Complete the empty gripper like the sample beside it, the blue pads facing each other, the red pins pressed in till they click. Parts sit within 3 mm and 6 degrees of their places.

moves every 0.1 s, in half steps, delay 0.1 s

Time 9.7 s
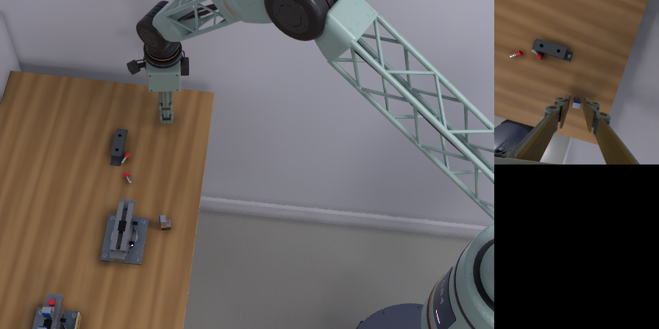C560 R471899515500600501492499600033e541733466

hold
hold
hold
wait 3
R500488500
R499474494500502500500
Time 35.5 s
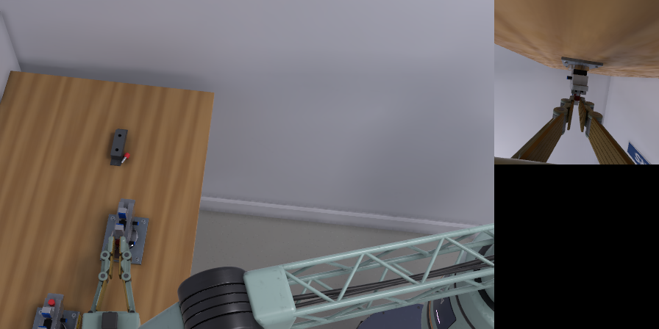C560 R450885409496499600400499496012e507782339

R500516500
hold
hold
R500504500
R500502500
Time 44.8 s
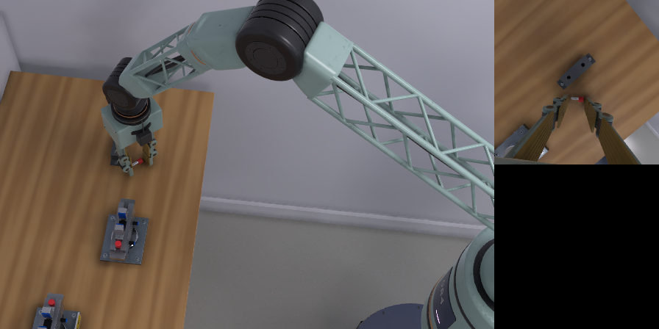C560 R455905478499600500581500558044e528734444

R500478500500498500500
R500472502500482498500
R501476504500462498500
R502484508500444500500
R504490507500436500500
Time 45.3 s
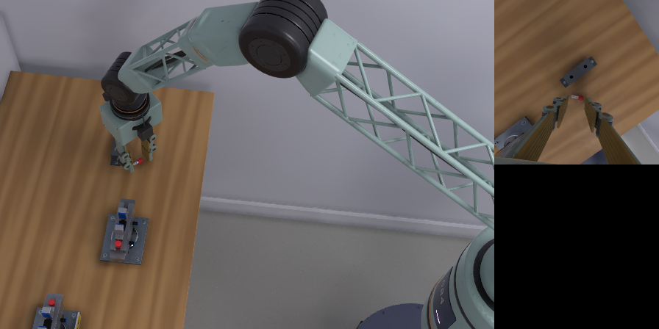C560 R455900478500600500573500569044e530730443

R504494509500432500500
R504494509500432500500
R506494509500432500500
R506496507500434500500
R506496507500434500500
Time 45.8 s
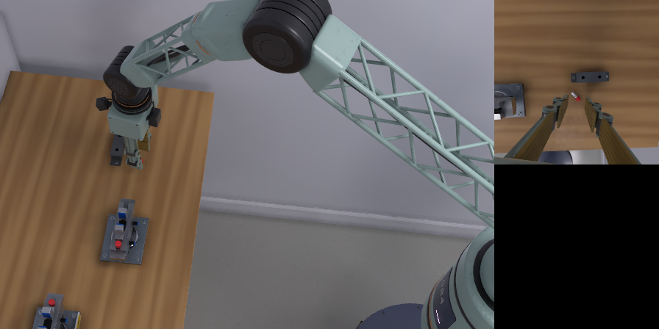C560 R456897480500600500520500598044e531729444

R506496509500434500500
R504496509500434500500
R504498507500438500500
R503498505500446500500
R503502505500458500500
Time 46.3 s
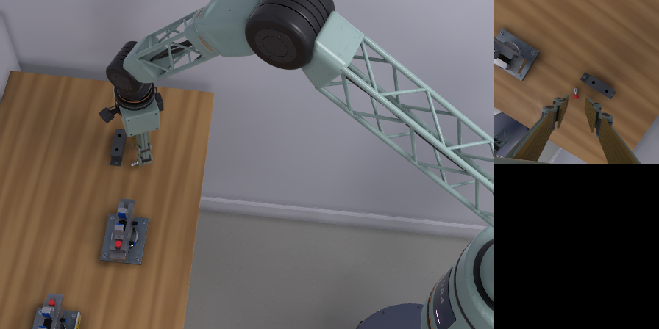C560 R457897482500600500461500592044e532728446

R503512504502476500500
R502520502
R500516500500498500500
hold
hold
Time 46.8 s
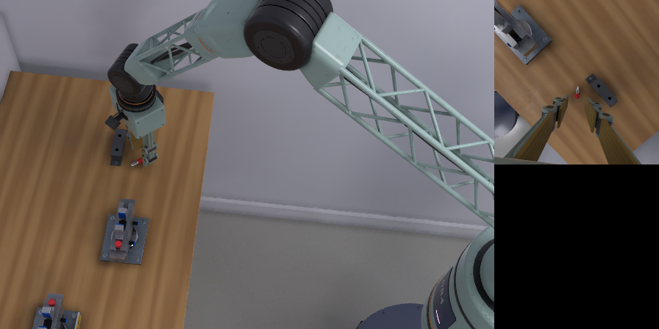C560 R458899483500600500442500582044e532730447

hold
R500500500
R500502500
R500508498
R500514498
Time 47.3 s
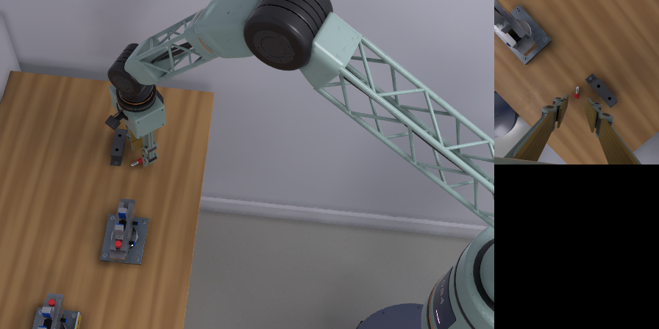C560 R458900483500600500442500582044e532730447

R500520498
R500522498502498498500
R502520500
R500516500500500500492
R502508502
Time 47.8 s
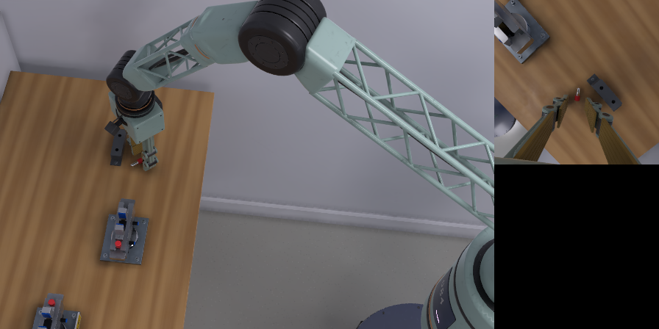C560 R458905483501600500441500581044e530734447

R500504500
hold
hold
R500500500500500500464
hold
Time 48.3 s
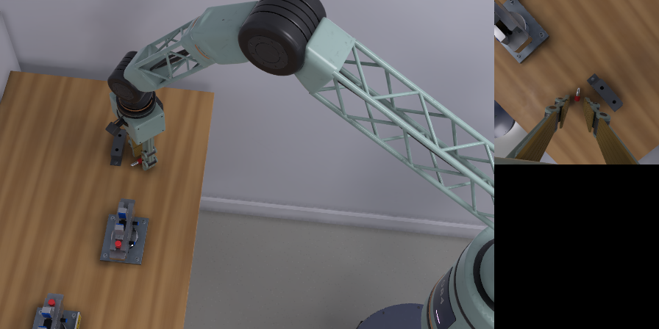C560 R458905483500600500442500581033e530734447

hold
hold
hold
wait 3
R500488500
R500474498498504500500
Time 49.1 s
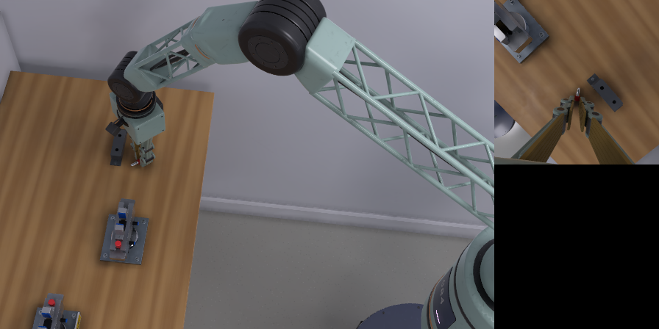C560 R458905483500600500442500581012e530734447

R498460490493520497500
R496456480485538495500
R495456476480550492500
R497456474476554493500
R495458475474554491500
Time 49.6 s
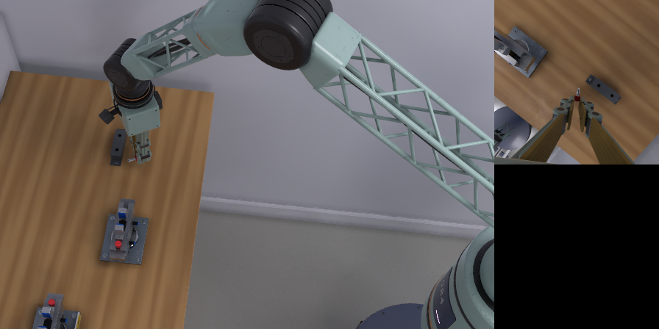C560 R457896479502600492463508592012e532730447

R495458475471554490500
R497460474469552490500
R497462474469552488500
R497462474467550488500
R497464476467548486500
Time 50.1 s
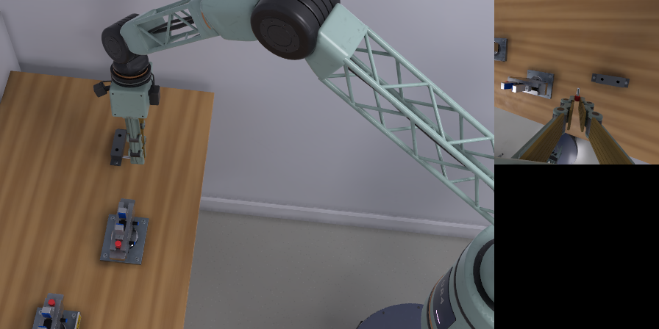C560 R456886473502596473506527596012e535730453

R497464476466546484500
R497464474466544483500
R497466474464542483500
R497468474461540481500
R497470474461538479500
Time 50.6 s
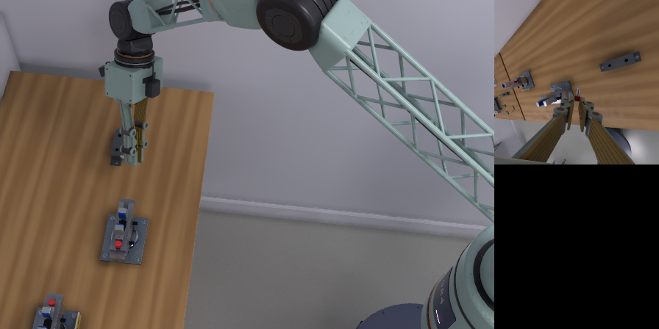C560 R455876466497586449549546575012e538733460

R496470472461536479500
R496470472461532479500
R498472470459530478500
R496476470458528476500
R498476470456526476500
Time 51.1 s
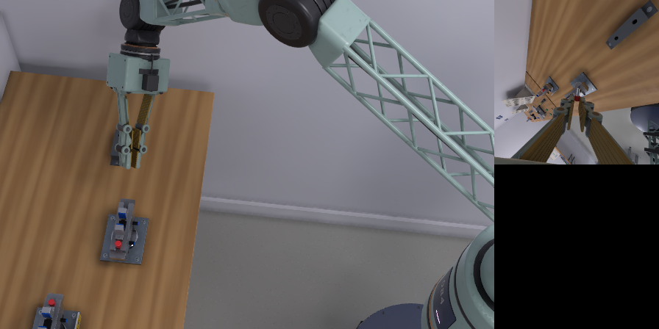C560 R454868459492568427577551539012e539740468

R497480466456524474500
R497486464456522474500
R496496462457518472500
R495508464456516472500
R496526470456514472500
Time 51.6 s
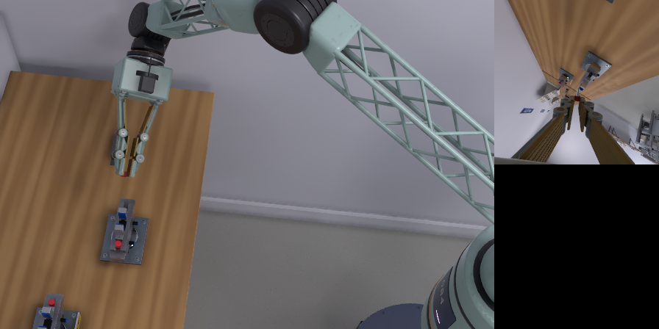C560 R453863449487540409593536502012e537753473

R497538476456514472500
R501546484456514474500
R500548492460512476500
R502548498467510480500
R502542498475508487500
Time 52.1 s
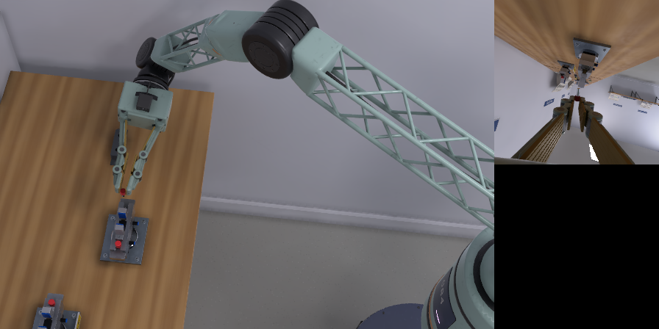C560 R452871443483510402598509484012e534779477

R501536496486506493500
R499528496
R500516498
R500508500
R502504500
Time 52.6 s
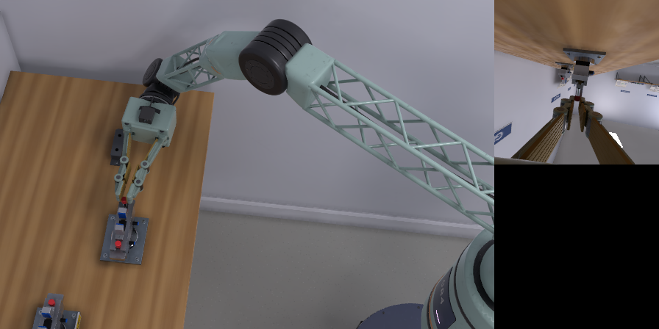C560 R452879443480499402598500480012e533792478

hold
hold
hold
hold
R500508500
R500514500500498498500
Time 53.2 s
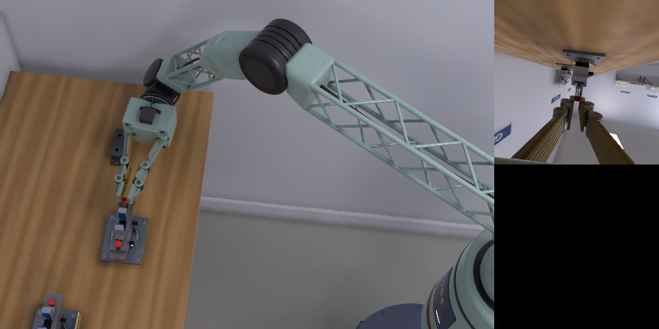C560 R453880443479500402598500479012e533792478

R498518500
R498516500498500500500
R500512500
R500512500
R500514500
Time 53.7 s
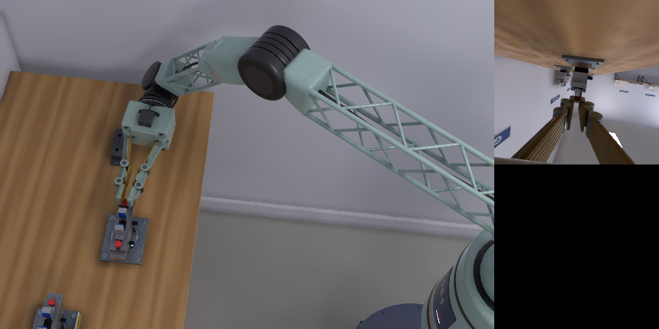C560 R453883443481499402598500481012e533797478

R500514500
R500512500
R500512500
R500514500
R500514500
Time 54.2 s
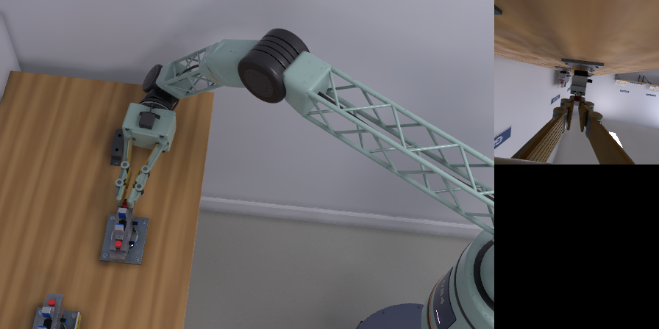C560 R453886443480498402598500480012e533800478

R500512500
hold
R500504500
R500502500
R500500500
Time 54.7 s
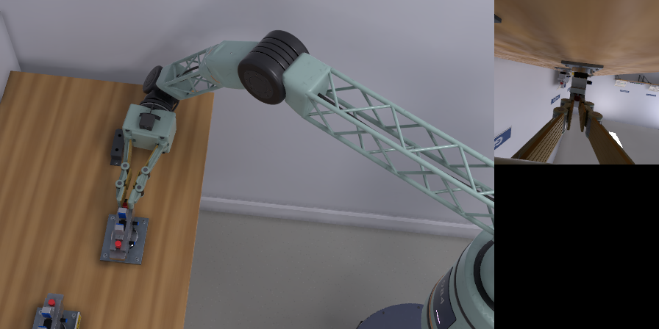C560 R453887443480498402598500480012e533801478

R500498500
hold
hold
R500498500500500500532
R500500500
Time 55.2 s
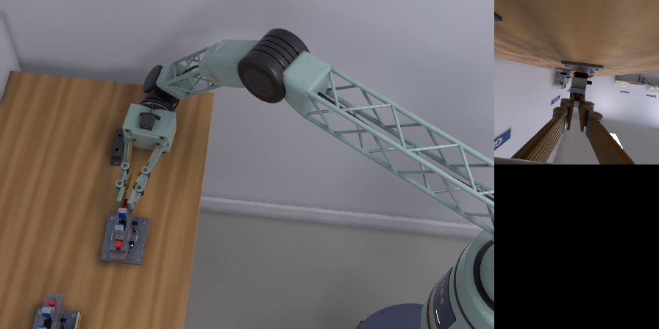C560 R453887443480499402598500480012e533800478

hold
hold
hold
hold
R500494502
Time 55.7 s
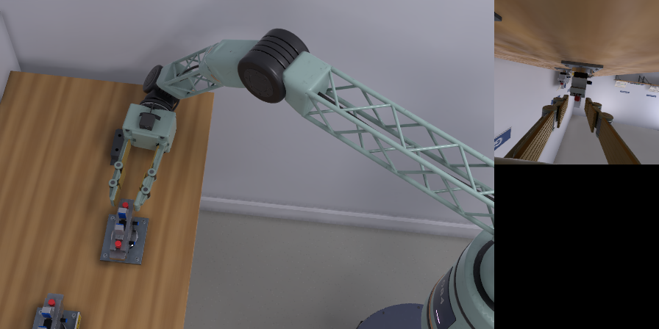C560 R453887443480499402598500480044e533800478

R501484504
R501466504
R501446504
R501426504
R501414504
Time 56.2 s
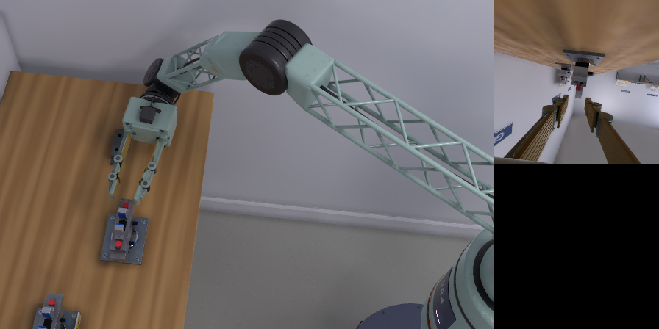C560 R453878443479499402598500479044e534793478

R500418500
R500430498
R500448500
R500466500
R500482500
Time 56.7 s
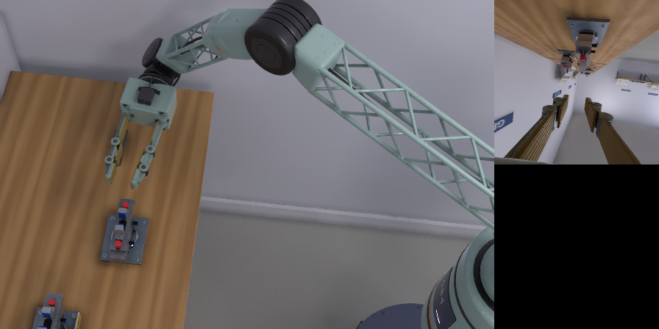C560 R453860444479500402598500479044e535775478

hold
hold
hold
hold
hold
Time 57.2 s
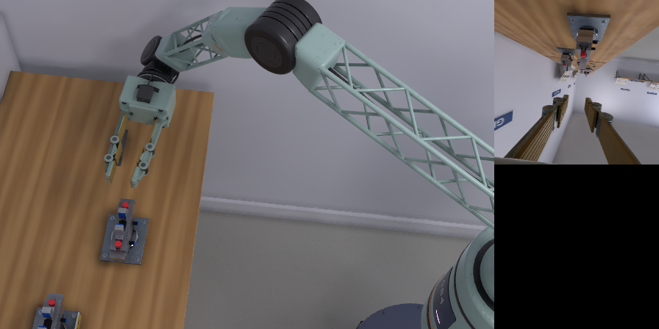C560 R453859444480500402598500480044e535774477

hold
hold
hold
hold
hold
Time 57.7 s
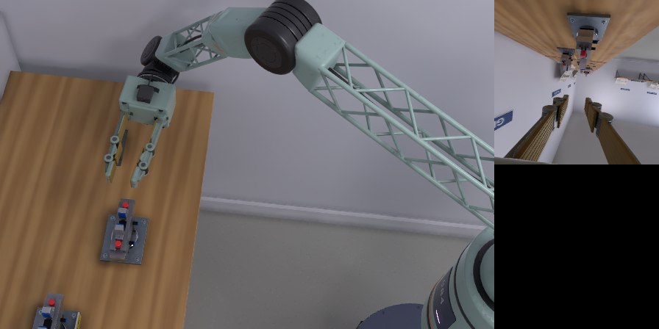C560 R453859444480499402598500480044e535774477

hold
hold
hold
hold
hold
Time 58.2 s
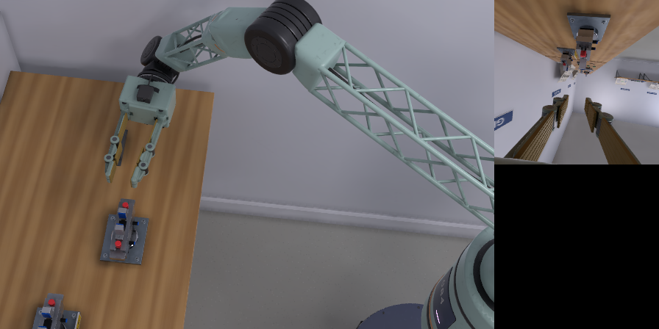C560 R453859444480499402598500480044e535774477

done
